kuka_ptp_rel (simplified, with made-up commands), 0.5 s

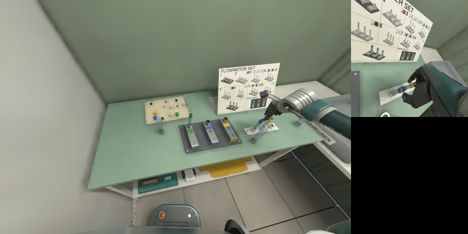R joints 78 80 -88 95 -125 58 -120, 545 -480 996, 0 0 -100, 84 -54 0, 18, tips 15 24 124, 15 70 125, 6 44 74, -10 41 66, -21 39 59. Torso joints 760. Base. Camera 130 -5 1477, 64 1 -77, 2 -100 0

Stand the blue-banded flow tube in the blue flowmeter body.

PTP_REL {A1 1.95, A2 -1.29, A3 -7.41, A4 -1.52, A5 -2.12, A6 -4.58, A7 3.72}
GRIP(17.4)
SET_thumb({thumb_x 0.0, thumb_y 1.1, thumb_z 0.0})
SET_index({index_x -0.7, index_y -1.0, index_z 0.0})
